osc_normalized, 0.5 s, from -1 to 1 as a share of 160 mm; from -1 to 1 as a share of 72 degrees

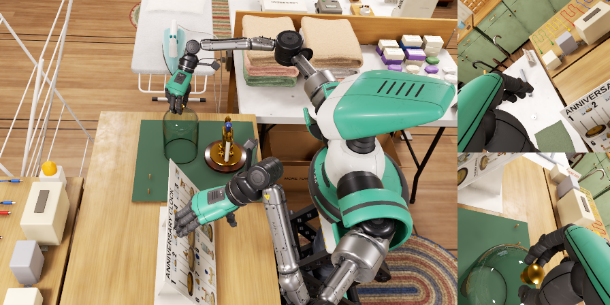R 515 -421 244, 1 0 -100, 49 87 0, 27, tips 15 26 125, 24 68 126, 6 68 126, -10 40 66, -22 39 60. L 436 240 492, 0 0 -100, -100 0 0, 96, tips 15 12 123, 21 -106 124, 4 -106 125, -13 -107 122, -28 -104 102. Base. Camera 473 801 1336, -8 -67 -73, -100 4 7

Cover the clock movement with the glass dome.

[0.002, 0.002, -0.007, 0.000, 0.000, 0.000, 0.98, 0.007, 0.055, -0.011, 0.001, -0.058, -0.002, 0.000, -0.050, -0.010, 0.000, 0.000, 0.000, 0.000, 0.000, 0.000, 0.000, 0.000, 0.000, 0.000, 0.000, 0.000, -1.00, 0.000, 0.000, 0.000, 0.000, 0.000, 0.000, 0.000, 0.000, 0.000, 0.000, 0.000, 0.000, 0.000, 0.000, 0.000, 0.000, 0.000, 0.000]
